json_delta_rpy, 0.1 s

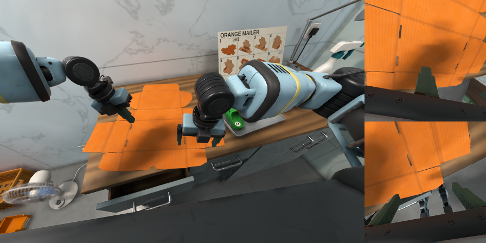R 385 -91 112, 4 6 -100, -16 -98 -7, 110. L 513 144 125, -2 -32 -95, -8 -94 32, 0. Base. Head -8 50. Camera 178 -10 480, 64 -9 -77, -14 -99 0

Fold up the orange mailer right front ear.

{"right": {"position": {"x": 1.3, "y": 0.0, "z": -3.2}, "rotation": {"roll": 0.0, "pitch": 0.0, "yaw": -0.5}, "grip": 0.91}, "left": {"position": {"x": 1.9, "y": -7.6, "z": -8.0}}}
